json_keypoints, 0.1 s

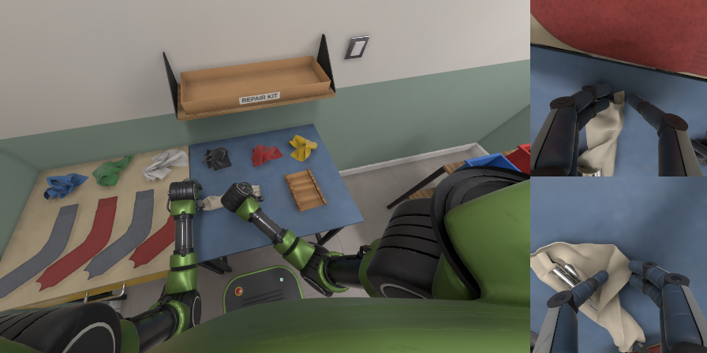R 446 -11 807, -2 1 -100, -91 40 2, 27, tips 0 -23 145, 12 22 146, -12 22 146. L 519 190 806, 0 0 -100, 99 10 0, 23, tips 0 21 145, 12 -20 147, -12 -20 147. Base. Camera 100 -15 1604, 51 -12 -85, -23 -97 0
{"right": {"points": [448.4, -12.1, 927.2, 467.8, -20.7, 806.7, 424.5, -1.6, 807.7], "thumb": [0.0, -22.7, 145.2], "index": [11.5, 21.6, 146.5], "middle": [-11.5, 21.7, 146.3]}, "left": {"points": [518.8, 190.3, 925.8, 540.4, 192.5, 805.8, 497.3, 187.9, 805.8], "thumb": [0.0, 20.7, 145.5], "index": [11.5, -19.8, 146.7], "middle": [-11.5, -19.7, 146.6]}, "base": [0.0, 0.0, 0.000]}

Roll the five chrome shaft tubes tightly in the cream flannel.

{"right": {"points": [448.1, -11.7, 917.6, 467.7, -20.2, 797.2, 424.3, -1.0, 798.1], "thumb": [0.0, -22.9, 144.9], "index": [11.5, 21.7, 146.4], "middle": [-11.5, 21.8, 146.3]}, "left": {"points": [518.5, 190.8, 918.1, 540.3, 193.0, 798.1, 497.0, 188.5, 798.0], "thumb": [0.0, 21.0, 145.5], "index": [11.5, -19.8, 147.0], "middle": [-11.5, -19.7, 147.0]}, "base": [0.1, 0.0, 0.000]}
